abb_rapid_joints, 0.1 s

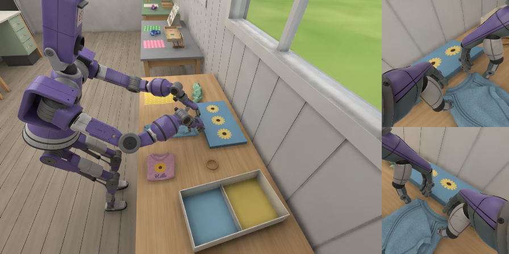R joints 79 18 -45 65 46 -59 18, 669 -69 47, -6 22 -97, 97 25 0, 38, tips 15 20 124, 21 73 126, 4 74 126, -13 74 121. L joints 79 12 -42 62 40 -61 20, 673 33 49, -5 -21 -98, -97 24 0, 38, tips 15 -20 124, 21 -73 126, 4 -74 125, -13 -74 122. Torso joints 421. Base. Camera 472 -837 841, 16 70 -70, 98 -19 4
T_ROB_R: MoveAbsJ [79.1,18.2,-44.6,64.7,46.3,-59.1,17.6], vmax, fine, tool0;
T_ROB_R: g_MoveTo 38.1;
T_ROB_R: Set_thumb [14.7,20.4,124.2];
T_ROB_R: Set_index [20.8,73.3,125.6];
T_ROB_R: Set_middle [3.8,73.7,125.7];
T_ROB_R: Set_ring [-12.9,74.2,121.4];
T_ROB_L: MoveAbsJ [79.1,11.9,-42.0,62.1,39.6,-60.6,19.6], vmax, fine, tool0;
T_ROB_L: g_MoveTo 38.2;
T_ROB_L: Set_thumb [14.9,-20.3,124.3];
T_ROB_L: Set_index [20.7,-73.4,125.6];
T_ROB_L: Set_middle [4.1,-73.5,125.3];
T_ROB_L: Set_ring [-12.9,-74.3,122.1];
Set_torso [421.1];
Set_base [0.0,0.0,0.0];

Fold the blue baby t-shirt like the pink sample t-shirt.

T_ROB_R: MoveAbsJ [79.0,18.1,-44.6,64.4,46.3,-58.9,17.4], vmax, fine, tool0;
T_ROB_R: g_MoveTo 37.8;
T_ROB_R: Set_thumb [14.9,20.2,124.6];
T_ROB_L: MoveAbsJ [79.0,11.9,-42.0,61.9,39.7,-60.4,19.3], vmax, fine, tool0;
T_ROB_L: g_MoveTo 37.7;
T_ROB_L: Set_thumb [15.1,-20.2,124.3];
T_ROB_L: Set_index [21.1,-73.3,125.3];
T_ROB_L: Set_middle [4.1,-73.6,125.2];
